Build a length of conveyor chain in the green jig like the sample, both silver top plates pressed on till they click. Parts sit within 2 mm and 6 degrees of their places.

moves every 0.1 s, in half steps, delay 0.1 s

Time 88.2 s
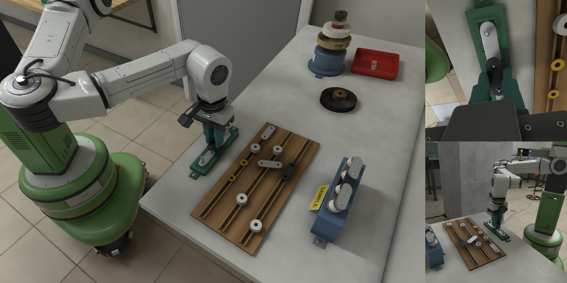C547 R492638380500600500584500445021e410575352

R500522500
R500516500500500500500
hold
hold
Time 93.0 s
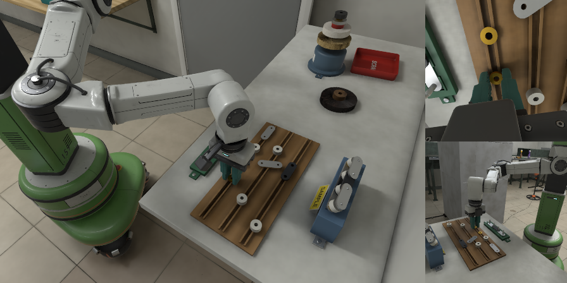C547 R503642353500600500584500446019e417576353

R494452503
R488450511
R464460525e469478496
R439476542e447484498
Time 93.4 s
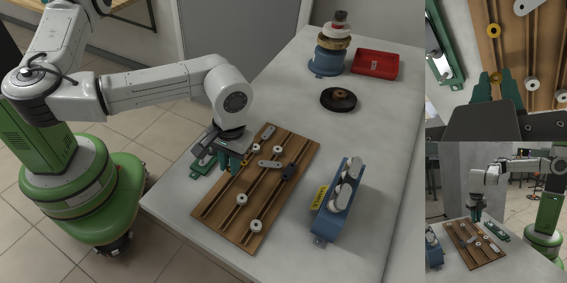C547 R499632355500600499584499446019e413571352

R425492553e431496501
R427502553e434504505
R446512539
R468518523
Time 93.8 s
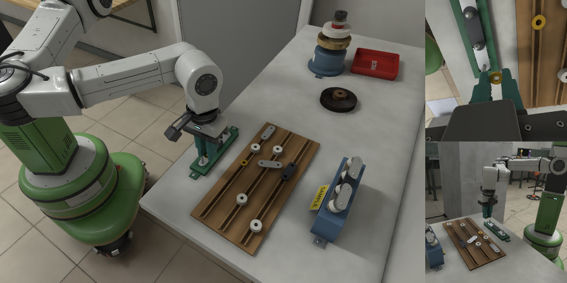C547 R485632365501600499584499446019e400571352

R486514511
hold
R500500500
hold
hold
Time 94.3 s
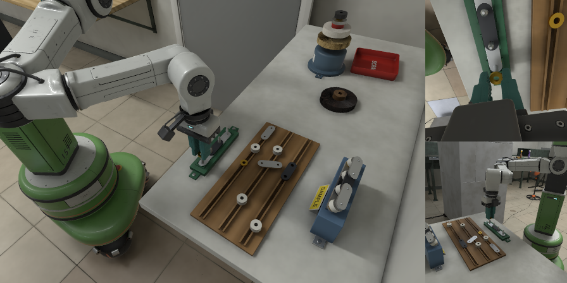C547 R483634366500600500584500446019e398572353

R500504500
R500510500
R500518500
R500522500
R500524500
